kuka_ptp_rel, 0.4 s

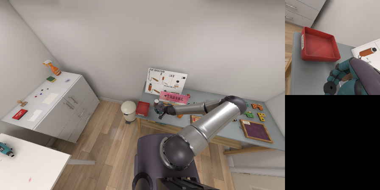R joints 59 83 40 116 6 -17 -98, 436 -13 78, 2 -2 -100, 79 61 1, 22, tips 15 28 124, 23 65 125, 6 64 125, -10 42 56, -22 42 51. Torso joints 886. Camera 15 151 962, 58 -1 -81, -2 -100 0

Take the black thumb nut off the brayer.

PTP_REL {A1 0.59, A2 7.17, A3 -1.36, A4 -5.11, A5 -3.50, A6 -0.17, A7 -1.67}
GRIP(6.8)
SET_torso({t1 -1.8})
